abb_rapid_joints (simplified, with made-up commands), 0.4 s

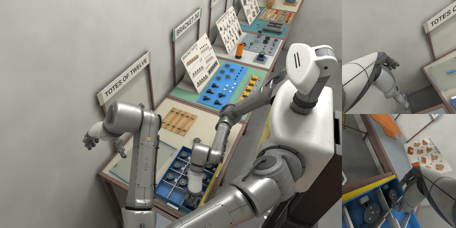R joints 33 17 -77 116 35 -59 -23, 350 162 59, 23 16 -96, -38 92 6, 29, tips 13 19 134, 16 82 136, 7 47 75, -11 44 67. L joints 56 66 -21 126 67 -103 57, 602 307 489, 0 0 -100, -100 0 0, 104, tips 9 10 133, 25 -112 135, 6 -113 135, -11 -113 131. Torso joints 831. Base. Camera 185 668 1133, 32 -64 -70, -91 -41 -3
T_ROB_R: MoveAbsJ [33.5,17.0,-77.3,116.4,35.1,-58.6,-22.5], v10, fine, tool0;
T_ROB_R: g_MoveTo 29.4;
T_ROB_R: Set_thumb [13.4,18.8,133.8];
T_ROB_R: Set_index [16.2,81.7,135.7];
T_ROB_R: Set_middle [7.2,47.1,75.4];
T_ROB_R: Set_ring [-10.9,44.4,67.2];
T_ROB_L: MoveAbsJ [55.7,66.1,-21.4,125.6,67.4,-102.5,56.8], v10, fine, tool0;
T_ROB_L: g_MoveTo 103.7;
T_ROB_L: Set_thumb [8.8,9.9,133.1];
T_ROB_L: Set_index [24.9,-112.5,134.8];
T_ROB_L: Set_middle [6.4,-112.6,135.3];
T_ROB_L: Set_ring [-11.4,-113.3,131.3];
Set_torso [830.6];
Set_base [0.0,0.0,0.0];

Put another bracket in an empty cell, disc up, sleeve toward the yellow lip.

T_ROB_R: MoveAbsJ [22.2,27.6,-73.5,130.9,22.0,-64.6,-12.6], v300, fine, tool0;
T_ROB_R: g_MoveTo 30.8;
T_ROB_R: Set_thumb [12.9,18.0,133.8];
T_ROB_R: Set_index [16.3,83.5,135.7];
T_ROB_R: Set_middle [6.2,47.1,80.0];
T_ROB_R: Set_ring [-10.9,43.6,71.5];
T_ROB_L: MoveAbsJ [55.5,66.2,-21.4,125.7,67.3,-102.4,56.8], v10, fine, tool0;
Set_torso [831.7];
Set_base [0.1,0.2,0.0];
